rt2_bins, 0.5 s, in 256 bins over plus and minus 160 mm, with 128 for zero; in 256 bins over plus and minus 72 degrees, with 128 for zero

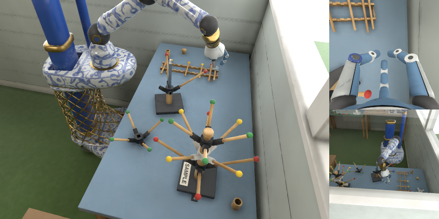R 666 -125 194, 32 29 -90, 72 -70 3, 21, tips 0 -19 146, 16 9 146, -16 9 146. Base. Camera 469 -1070 819, -4 70 -71, 100 7 1

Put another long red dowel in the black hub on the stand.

0 130 216 73 101 138 160 218 128 128 128 128 128 128 128 128 128 128 128 128
